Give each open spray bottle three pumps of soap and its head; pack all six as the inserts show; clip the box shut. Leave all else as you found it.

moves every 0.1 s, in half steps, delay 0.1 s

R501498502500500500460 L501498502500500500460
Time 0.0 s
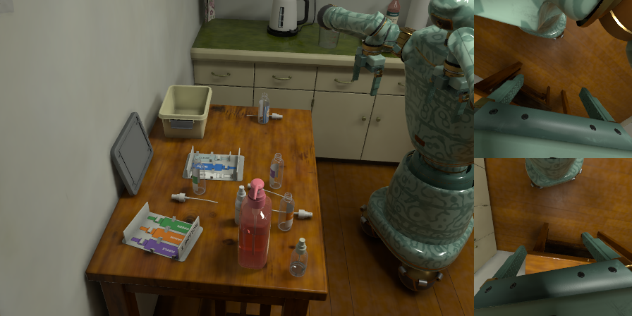C537 R616676585499600500530500405110e591637652 L660668529501600500530500404110e662636460

R495496503497508502460 L494492499500490503460
R481494508492522506473 L484484494501476509470
R461486518485546510500 L463468487503450518500
R441476528476570515500 L443452479506424525500
R424464535467588516500 L427442474512408531500
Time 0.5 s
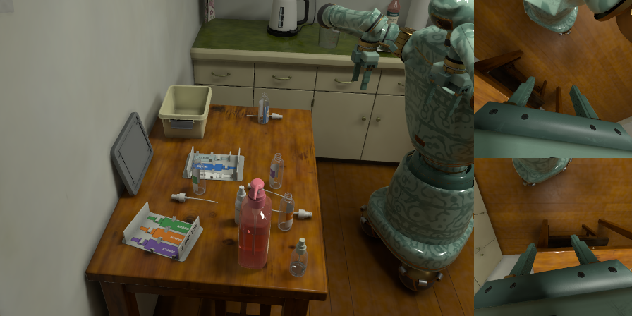C537 R611674588493600493507493400068e592637657 L654664527492600501553505415068e665634459

R413454540460594514500 L419440469517400534500
R410448542455596510500 L412442467523398535500
R409446545452594505500 L408446465530398535500
R411446544446592500500e531540567 L404452463537400535500
R414448545440588496500 L404456463541404537500
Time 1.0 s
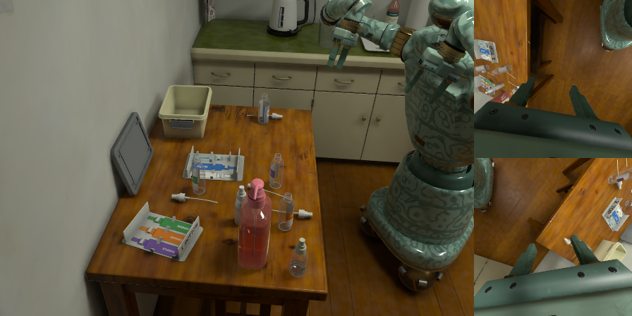C537 R588662598470590470435457437068e599642678 L632649518463593500592537491068e672630457

R417454542437584494500 L404460463547406538500
R420460540433580489500 L407464463555410539500
R427474535428576485500 L409468462561414540500e478550496
R433488531423572482500 L410474464565418539500e470560499
R444502525422566480500 L418480468568422537500e477554499
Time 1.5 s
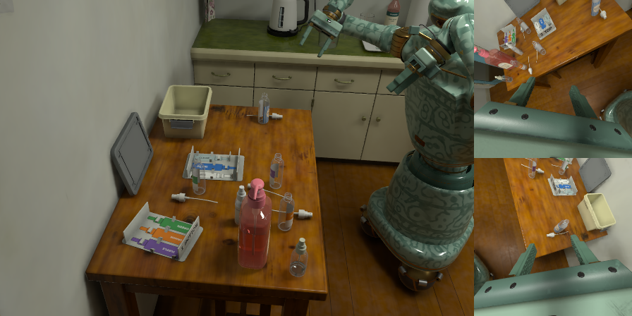C537 R567652608448570450414455527068e608654692 L608640508435576498549544575068e669638456

R456514521425558478500 L426484472570430536500e490544497
R469520515437544481500 L444488476560444533500e499534496
R480520510453528487500 L461492484545462525500e502524496
R491514504474514491500 L480494492526480516500e503512498
R498504501490506497500 L492496496512492506500
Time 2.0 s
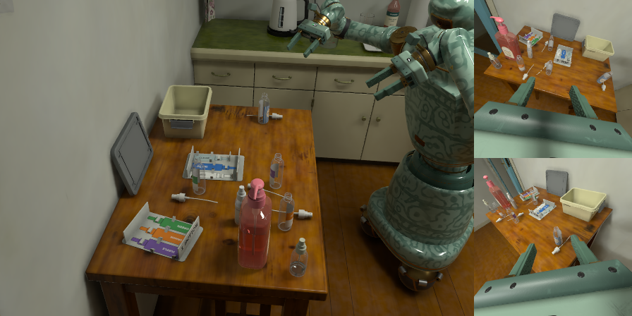C537 R557656613436548440431499573068e620666702 L592637502418557496496501600068e667649455

L499500498
R502498499500500500500
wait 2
R503500500
L504498502
hold
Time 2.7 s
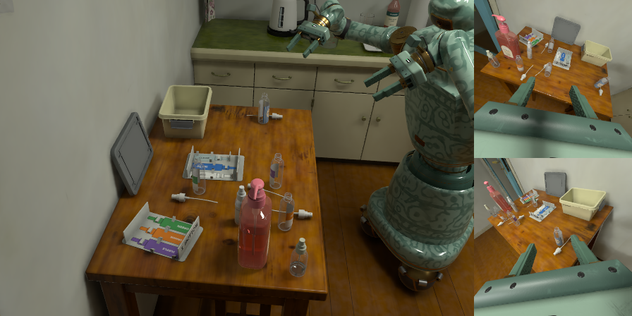C537 R557656612436548440432500573068e620666702 L592637502418557496495500600068e667649455

hold
hold
R501490502e502498499 L503490500e507486500
R504474502500500503500e502488496 L504474502498500501500e517464500
R506456501e503476493 L507456503e524446503
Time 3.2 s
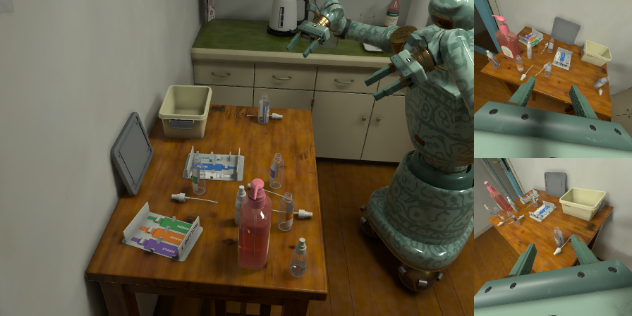C537 R557655613436548440432500573068e620666702 L592636502418557496495500600068e667648455

R506452501e503468490 L506450501e525444504
R500458500e504464492 L502456499e523448505
R497476500e503474493 L497476500e517464503
R496494498500500497500e499492496 L494494499e508484501
R497502500
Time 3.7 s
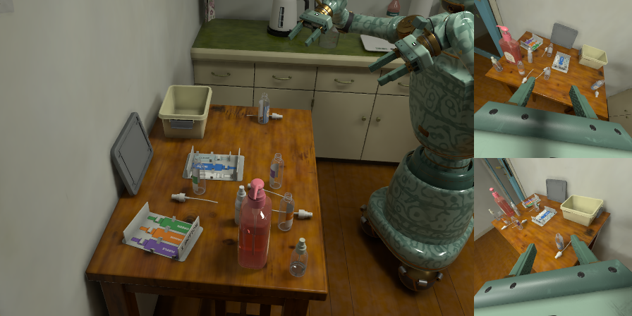C537 R558645613435548440432499573068e621658700 L592626503418557496495500600068e673635456

hold
L503496500500500500500
hold
hold
hold
B502500500
